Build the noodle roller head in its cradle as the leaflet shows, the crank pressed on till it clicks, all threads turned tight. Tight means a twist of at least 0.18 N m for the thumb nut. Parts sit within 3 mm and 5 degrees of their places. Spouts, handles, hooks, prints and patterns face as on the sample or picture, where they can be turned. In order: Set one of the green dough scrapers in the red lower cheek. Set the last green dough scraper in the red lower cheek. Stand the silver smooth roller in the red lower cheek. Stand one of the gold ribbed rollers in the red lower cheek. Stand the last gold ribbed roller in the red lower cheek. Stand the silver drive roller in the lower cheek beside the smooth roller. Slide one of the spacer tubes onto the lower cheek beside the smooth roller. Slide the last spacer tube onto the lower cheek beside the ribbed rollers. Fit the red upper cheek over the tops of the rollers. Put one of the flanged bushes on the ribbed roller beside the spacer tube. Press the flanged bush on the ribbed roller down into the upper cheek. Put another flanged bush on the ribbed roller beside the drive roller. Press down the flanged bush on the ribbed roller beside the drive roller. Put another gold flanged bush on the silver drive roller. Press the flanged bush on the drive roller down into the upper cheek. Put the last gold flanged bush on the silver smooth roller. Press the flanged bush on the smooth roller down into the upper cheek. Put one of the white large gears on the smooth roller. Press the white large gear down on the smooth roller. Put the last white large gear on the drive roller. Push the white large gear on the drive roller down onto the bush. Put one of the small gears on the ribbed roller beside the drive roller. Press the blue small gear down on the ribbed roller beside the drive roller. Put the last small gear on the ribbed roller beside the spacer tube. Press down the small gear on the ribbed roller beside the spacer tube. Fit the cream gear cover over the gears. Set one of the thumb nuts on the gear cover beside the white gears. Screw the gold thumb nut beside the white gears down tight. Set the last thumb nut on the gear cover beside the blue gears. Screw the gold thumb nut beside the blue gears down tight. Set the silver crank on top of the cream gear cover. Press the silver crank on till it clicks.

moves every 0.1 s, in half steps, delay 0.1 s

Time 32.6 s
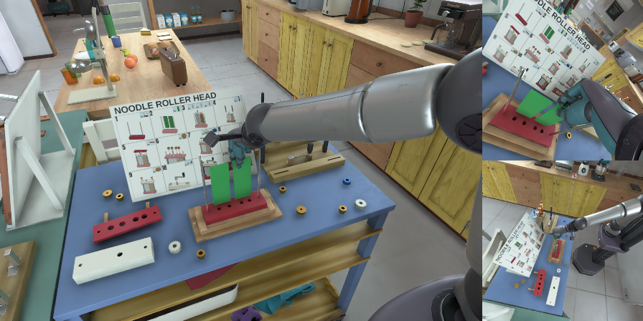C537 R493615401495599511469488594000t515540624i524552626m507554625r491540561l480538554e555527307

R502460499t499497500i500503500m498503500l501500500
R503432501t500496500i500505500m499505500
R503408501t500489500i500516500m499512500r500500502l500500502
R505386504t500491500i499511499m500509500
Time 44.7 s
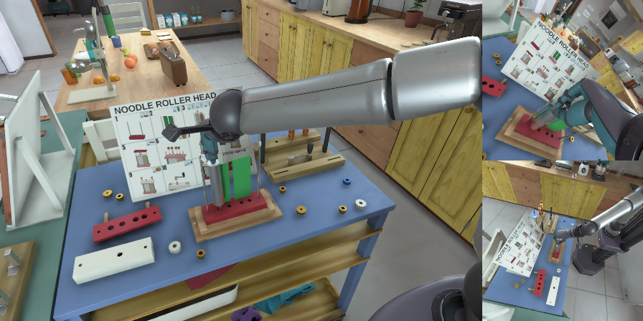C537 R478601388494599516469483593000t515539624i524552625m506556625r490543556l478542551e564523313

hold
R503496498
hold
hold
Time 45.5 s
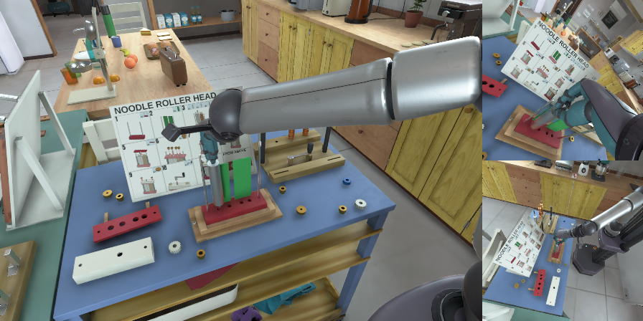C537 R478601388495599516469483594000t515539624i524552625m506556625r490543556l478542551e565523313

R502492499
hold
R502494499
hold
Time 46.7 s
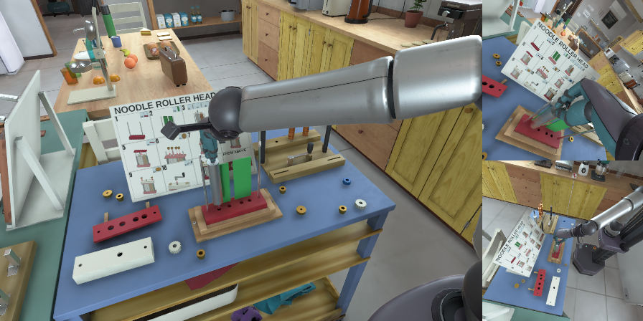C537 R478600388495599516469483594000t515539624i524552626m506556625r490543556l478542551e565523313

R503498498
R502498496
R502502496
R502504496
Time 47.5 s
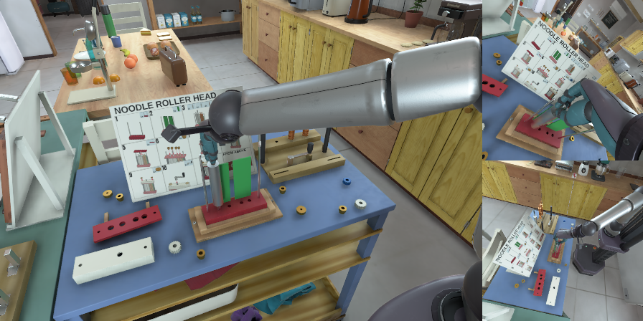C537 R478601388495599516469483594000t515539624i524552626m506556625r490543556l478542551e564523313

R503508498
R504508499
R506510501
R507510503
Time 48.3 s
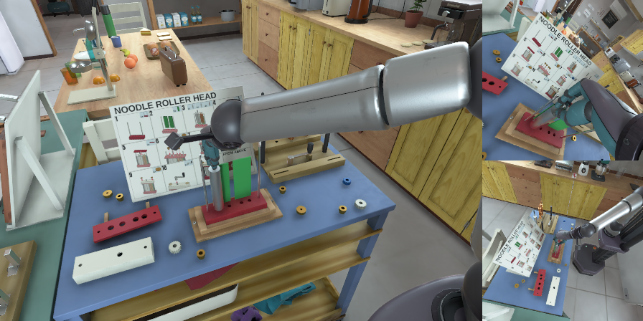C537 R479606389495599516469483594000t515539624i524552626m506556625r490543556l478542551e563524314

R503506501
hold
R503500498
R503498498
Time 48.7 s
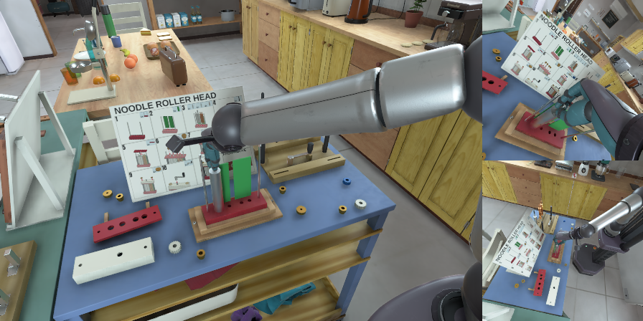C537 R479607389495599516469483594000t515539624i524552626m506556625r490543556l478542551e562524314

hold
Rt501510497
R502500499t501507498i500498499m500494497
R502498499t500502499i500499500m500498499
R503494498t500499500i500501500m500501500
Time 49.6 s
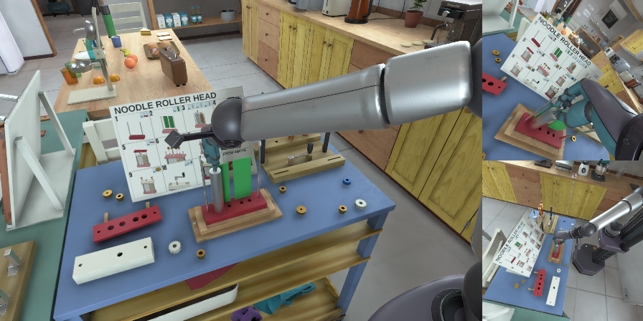C537 R479603389495599516469483594010t515534624i524557626m506561625r490543556l478542551e563524314

R507380503t500496500i499506499m500503500r500498507l501498505
R516368513500498500500t500499500i499500499
R535378535500496500500r500500504l500500502
R557402561500494500500l500500502
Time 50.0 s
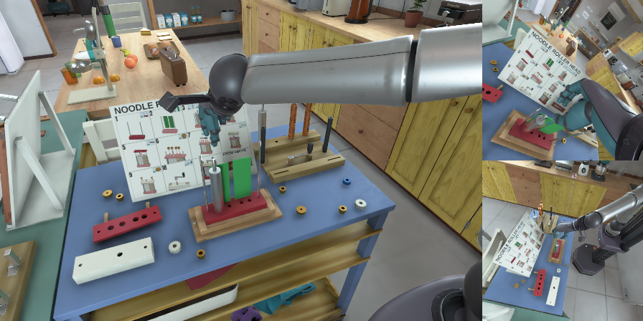C537 R480584390495599516468483593023t515528624i524565625m506566625r490540563l479539556e569522313

R575444585500492500500r500500502
R587480601501492502500
R593510609501492502500l500500502
R596522610501492502500
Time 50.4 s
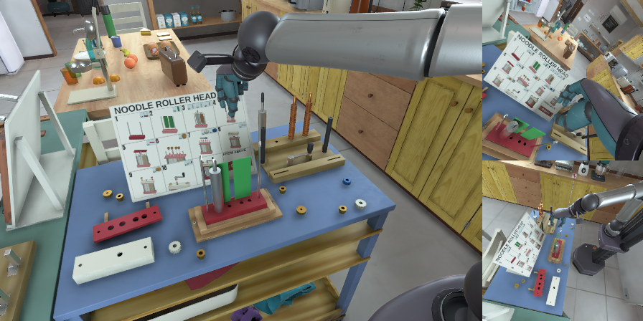C537 R491576405494599516464483592023t515528624i523565625m506566625r490540566l478539558e575520315

R596526610501490502500l501500501
R596526610503490501500
R596526610503490501500
R596526610503492501500
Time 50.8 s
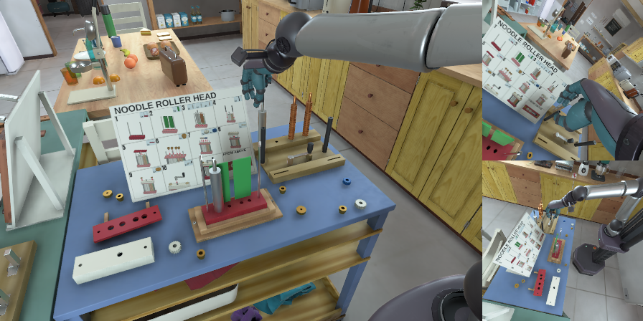C537 R506580423493599515459483590023t515528624i523565625m506566625r490540566l479539559e578521321

R597526611501492502500
R597526611500492500500
R596526610500490500500
R596526610500490500500
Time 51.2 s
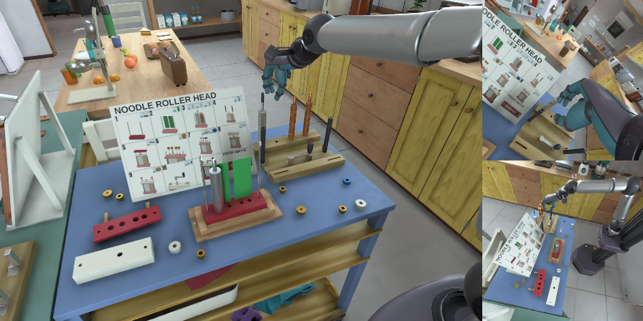C537 R521585442492599515455483588023t515528624i523565625m506566625r490540566l479539559e581524332

R597526608501490502500
R597528608501492502500
R596528610501492502500
R594528608501492502500
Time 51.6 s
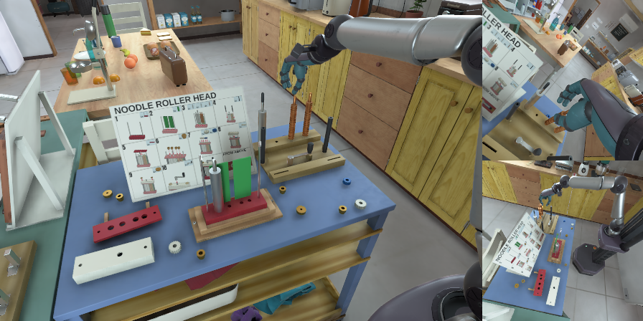C537 R537589461491599515450483585023t515528624i523565625m506566625r490540566l479539559e587530347

R593528606503490501500
R590532601503490501500
R577536588
R562542569501496502500
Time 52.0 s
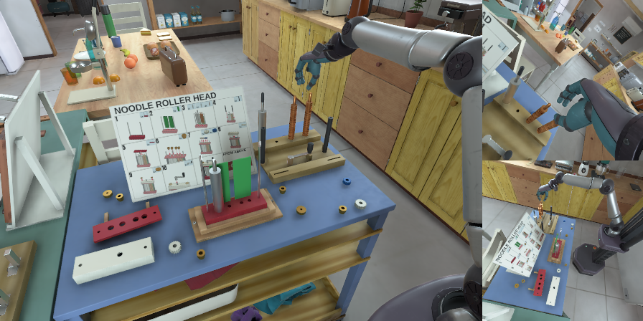C537 R551595479490598515446482582023t515528624i523565625m506566625r490540566l479539559e594541363

R538540544
R523536523500498500500
R508522509
hold
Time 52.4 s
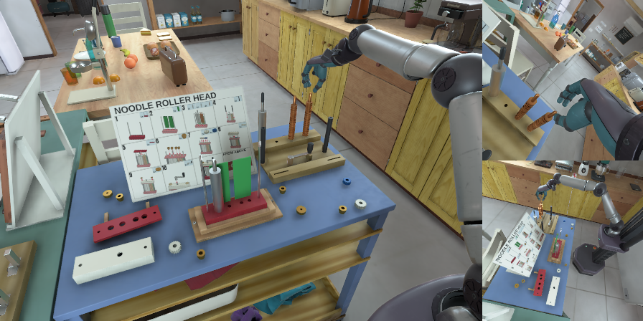C537 R558601487489598514444482581023t515528624i523565625m506566625r490540566l479539559e597551371

hold
R501500497
hold
hold
hold
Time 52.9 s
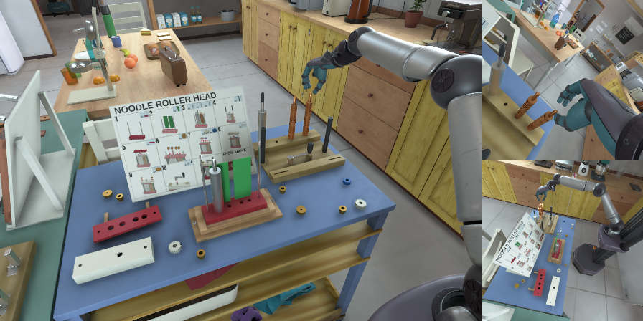C537 R558602487490598514444482581023t515528624i523565625m506566625r490540566l479539559e597552372

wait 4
R499498498
hold
hold
hold
R499508496t500505500i500496500m500495500
R499518496
R499530496t500505500i500496500m500495500
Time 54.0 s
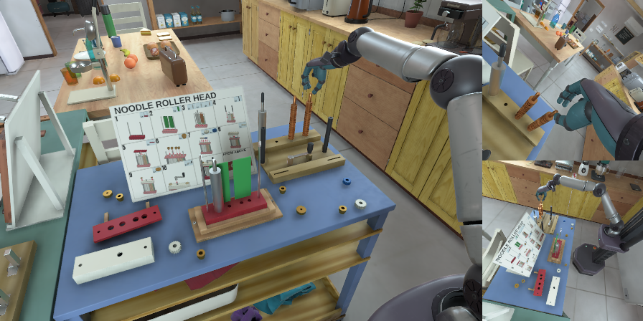C537 R557603487490598514444482581018t515530624i524563625m506563625r490540566l479539559e597552372

R499536498t500505500i500496500m500495500
R499534498t500504500i500496500m500495500
R501526497t500505500i500496500m500495500
R501514497t500505500i500496500m500495500
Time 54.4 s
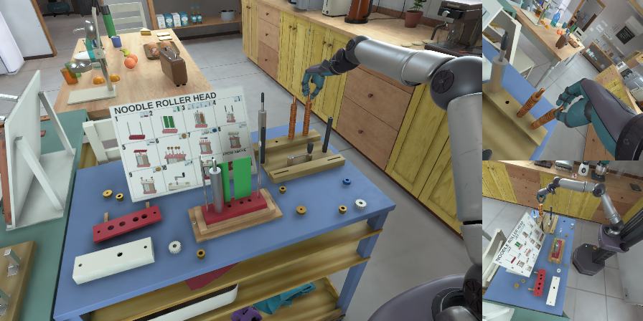C537 R557609487490598514444482581007t515536625i524558625m506557625r490540566l479539559e597553373

R502506499t500503500i500495500m500495500
Rt500503499i500499499m500499499
Rt500507497i499497498m500498498r500500498l500500499
Rt501512495i499496498m499497497r500500497l500500497
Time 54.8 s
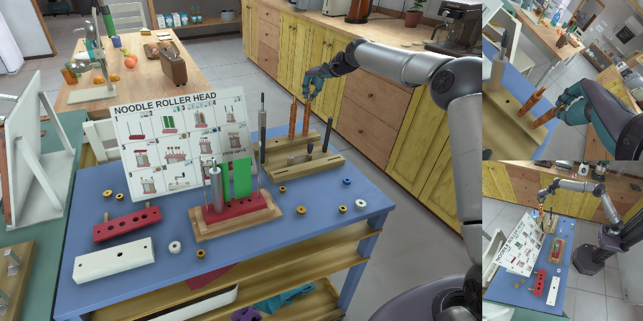C537 R557610487489598514444482581003t515538625i524556625m507554625r490540566l479539559e598553373

Rm499496498
Rt501509497i498494498m500496498r500500497l501500498
Ri498493498r500500497l501501498
Ri498492497m500498499l501501498
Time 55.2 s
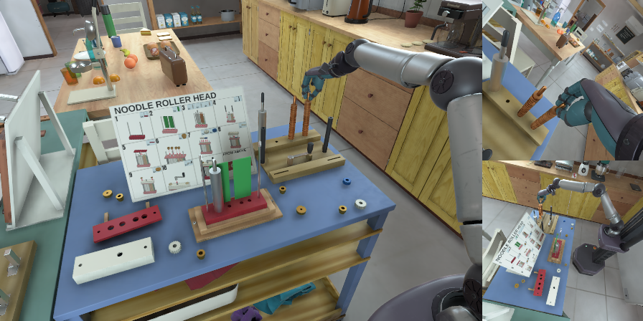C537 R557610487490598514444482581000t515541623i524557625m506552624r490540562l479540556e598553373

Rr500500497l500500498
Rl500500498
Rm500499500r500501497l500500498
R501496497
R501492497l500501498
R501482497
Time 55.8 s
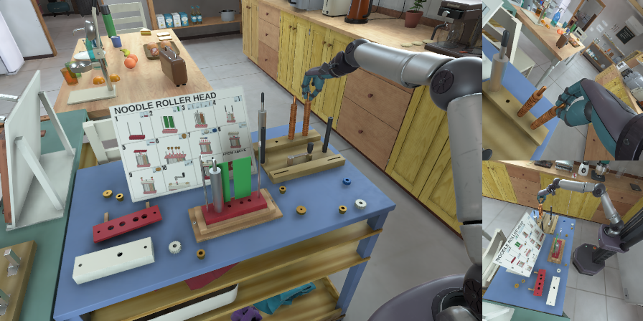C537 R557610487490598514444482581000t515540624i524557625m506552624r490541558l479540552e598553373

R501468497r500501499
R501448497502500499500
R499430496
R498412489500498500500r499501499
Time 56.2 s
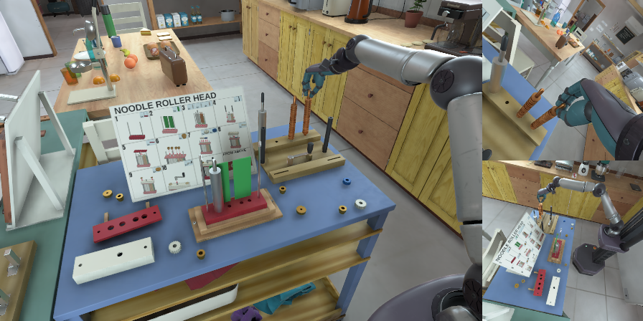C537 R557606487490598514444482581000t515540624i524557625m506552624r490542557l478541551e597552372

R495394482
R489390469500494500500
R482392454500492500500
R473408434500488500500
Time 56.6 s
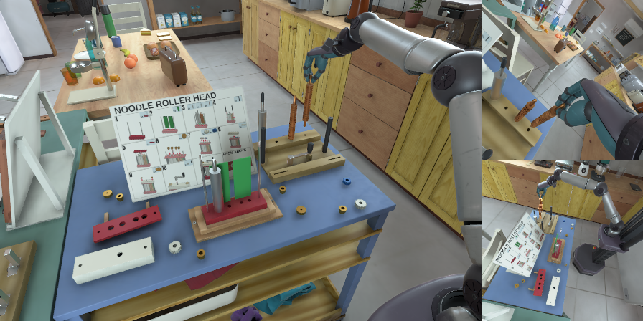C537 R556591485490598514443482580000t515540624i524557625m506552624r489542556l478541551e596549370

R466424415500486500500
R459446398500482500500
R452468383500480500500
R447486375500478500500
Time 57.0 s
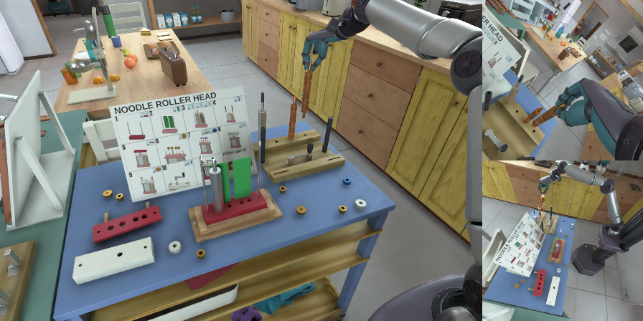C537 R551578473489598514437482576000t515540624i524557625m506552624r489542556l478541551e596539360

R446498370500478500500
R444506367500478500500
R446510366498476501500
R446510366498476501500
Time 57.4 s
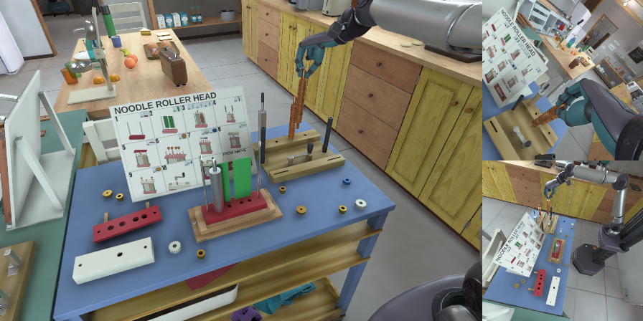C537 R542577452487598513428482567000t515540624i524557625m506552624r489542556l478541551e598528345

R446510366500476500500
R446510366500476500500
R446510366500476500500
R446510366498476501500
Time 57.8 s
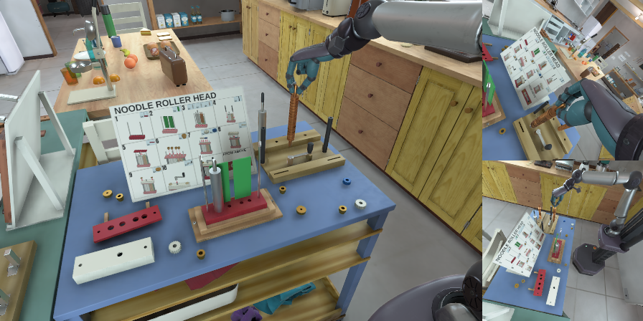C537 R533579429485598511420482557000t515540624i524557625m506552624r489542556l478541551e599521330

R444512367497476499500t503508498i498492497r500501500
R443514370499478498500
R442516375500478500500
R438522387500478500500
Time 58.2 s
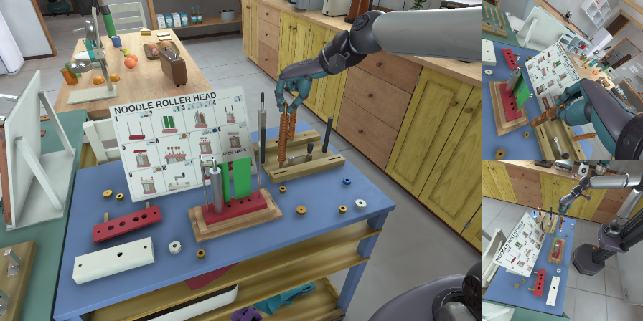C537 R524581407484598508413482546000t515540624i524557625m506552624r490543556l478541551e598518316

R437530407498478501500
R434538436498480501500
R435546466498482501500
R440550496500486500500
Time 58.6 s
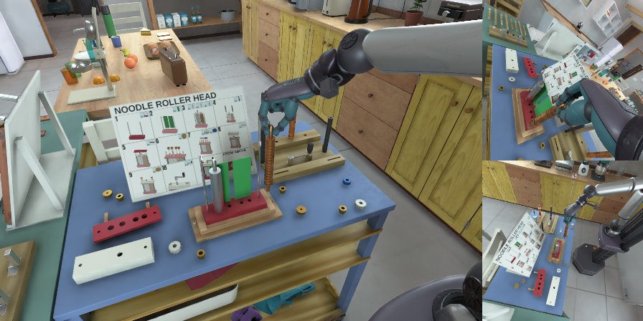C537 R513586390483598506408482535000t515540624i524557625m506552624r490543556l478541551e596517311

R447552521500490500500
R455546534
R467536538
R479526533
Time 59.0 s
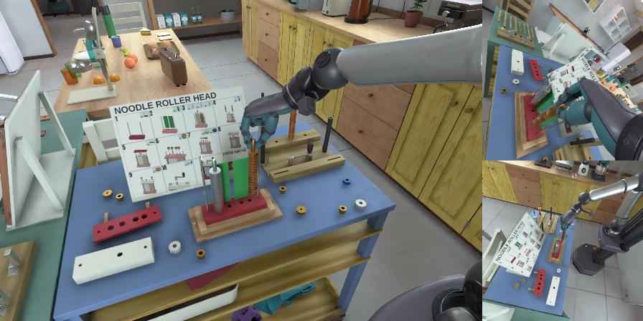C537 R504595392483598505406483528000t515540624i524557625m506552624r490543556l478541551e596519323

R489514524501500502500
R497508514
hold
R501498502
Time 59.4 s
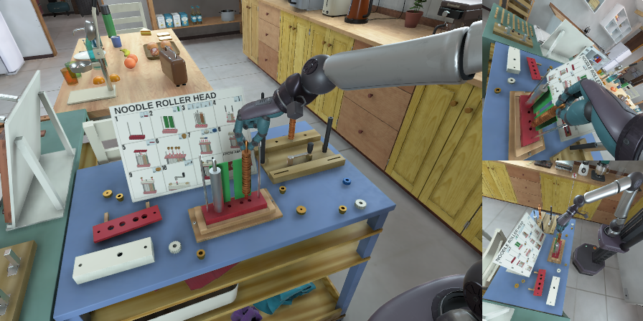C537 R500599397483598505406482528000t515540624i524557625m506552624r490543556l478541551e594522331

Rt502508497i498491497m501500500
hold
hold
hold
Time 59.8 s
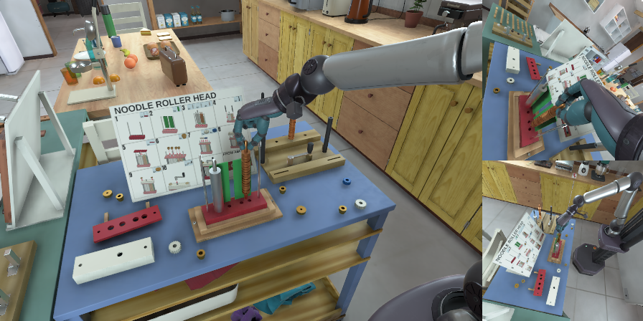C537 R500599397483598505406482528000t515540624i524557625m506552624r490543556l478541551e594522331

hold
R504498499
hold
hold
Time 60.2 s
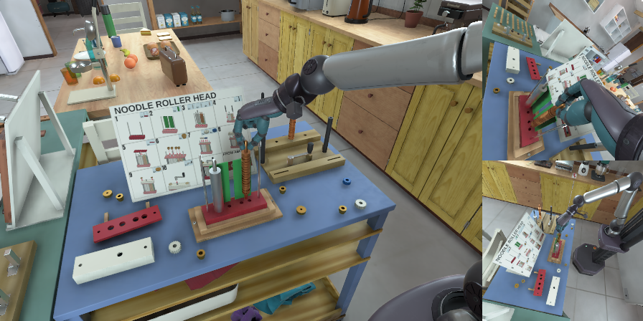C537 R500599397483598505406482528000t515540624i524557625m507552624r490543556l478541551e594522331

R503496498
R503496498
hold
hold
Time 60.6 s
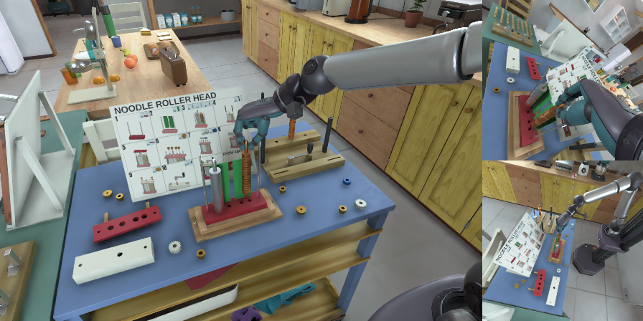C537 R500599397483598505406482528000t515540624i524557625m507552624r490543556l478541551e594522331

hold
hold
hold
hold
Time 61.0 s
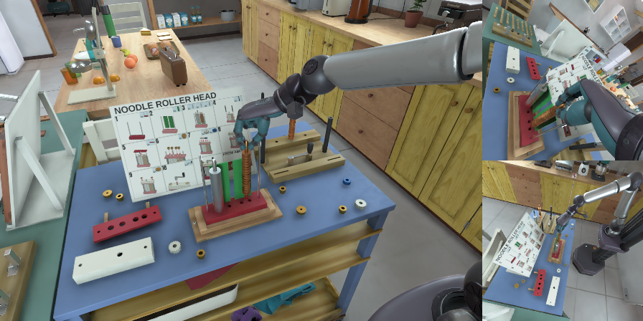C537 R500599397483598505406482528000t515540624i524557625m507552624r490543556l478541551e594522331

R503498498
R504498499
R506500498
R507500500
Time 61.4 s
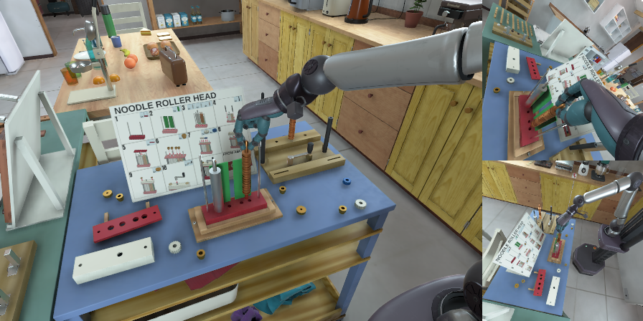C537 R500599397483598505406482528000t515540624i524557625m507552624r490543556l478541551e594522331

R507502500
R507500500
R507500500i498492497m500501500
R506500498
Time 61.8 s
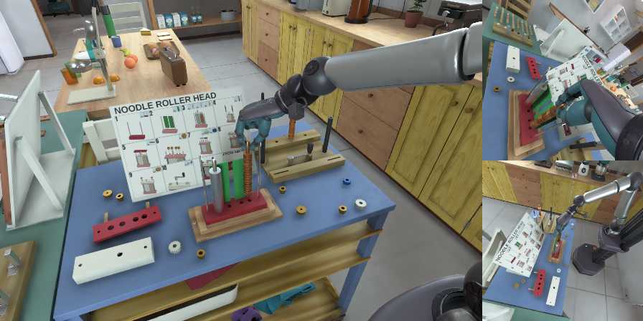C537 R501599397483598505406482528000t515540624i524557625m507552624r490543556l478541551e595522331

R506500498
hold
hold
hold
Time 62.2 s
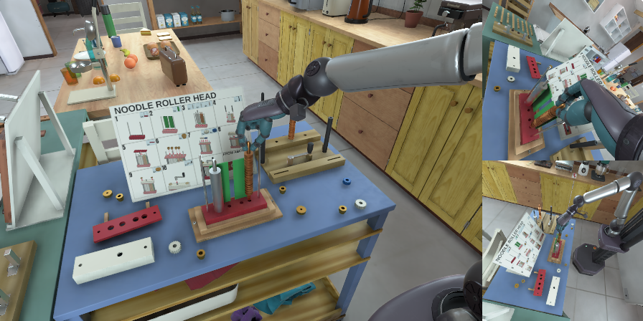C537 R502600397483598505406482528000t515540624i524557625m506553624r490543556l478541551e595522331

hold
hold
hold
R504498499
R506500498
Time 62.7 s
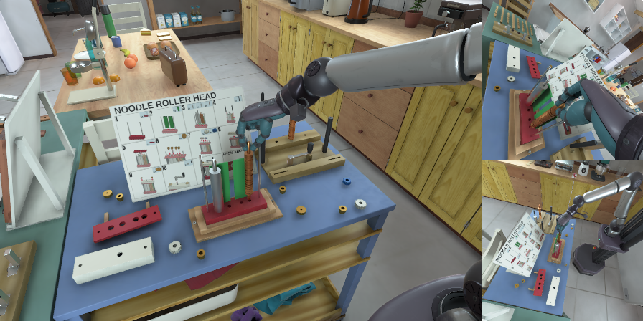C537 R502600397483598505406482528000t515540624i524557625m506553624r490543556l478541551e595522331

R506504498
R505506497
R503508498
R503508498
